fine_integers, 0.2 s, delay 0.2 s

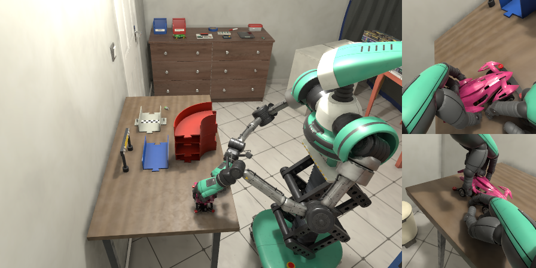R 492 70 833, -5 46 -89, 90 41 16, 0, tips 32 78 95, 31 114 117, 5 41 64, -10 37 59, -22 37 55. L 584 125 874, 6 -9 -99, -100 3 -6, 35, tips 15 -13 123, 14 -81 124, 6 -45 63, -10 -42 56, -22 -41 51. Base. Camera 697 877 1763, -10 -80 -59, -99 11 2
49150,6987,83348,-14724,-23784,-5313,0,3240,7818,9469,3115,11360,11732,547,4056,6431,-998,3733,5912,-2189,3696,5455,58397,12501,87421,21676,-22382,1604,3518,1528,-1282,12345,1448,-8111,12393,615,-4488,6306,-962,-4208,5609,-2186,-4150,5108,0,0,0

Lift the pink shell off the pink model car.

49200,6938,83071,-14815,-23714,-5016,0,3232,7818,9470,2441,10761,12096,545,4058,6422,-982,3711,5928,-2170,3696,5453,58506,12550,88341,21641,-22333,1472,2032,1628,-3982,11895,1848,-5211,11943,617,-4493,6301,-1016,-4264,5552,-2137,-4106,5143,-18,8,-1
